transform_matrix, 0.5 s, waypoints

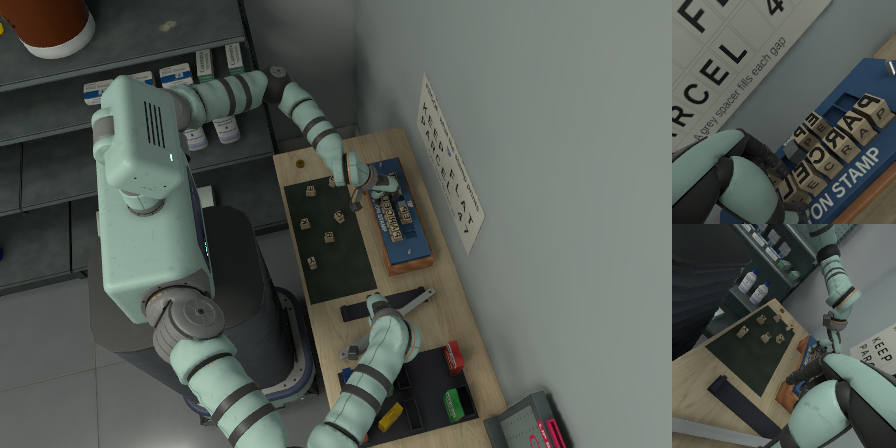R 398 -235 178, 0 0 -100, 9 100 0, 60, tips 13 -11 103, 13 88 104, 5 36 63. L 521 90 80, 0 0 -100, -100 -1 0, 16, tips 12 -19 104, 13 -60 106, 5 -36 59. Base. Camera 276 -570 1321, 7 45 -89, 97 -24 -4
right matrix: -0.996 0.086 0.001 0.398 0.086 0.996 0.005 -0.235 -0.001 0.005 -1.000 0.178; gripper: 0.060; thumb: 0.013 -0.011 0.103; index: 0.013 0.088 0.104; middle: 0.005 0.036 0.063
left matrix: 0.006 -1.000 0.005 0.521 -1.000 -0.006 0.005 0.090 -0.005 -0.005 -1.000 0.080; gripper: 0.016; thumb: 0.012 -0.019 0.104; index: 0.013 -0.060 0.106; middle: 0.005 -0.036 0.059
base: 0.000 0.000 0.000

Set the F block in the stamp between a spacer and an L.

right matrix: -0.996 0.086 0.001 0.398 0.086 0.996 0.005 -0.234 -0.001 0.005 -1.000 0.178; thumb: 0.013 -0.010 0.103; index: 0.014 0.089 0.104
left matrix: 0.011 -1.000 0.005 0.521 -1.000 -0.011 0.002 0.090 -0.002 -0.005 -1.000 0.086; gripper: 0.017; index: 0.013 -0.059 0.106; middle: 0.005 -0.037 0.062
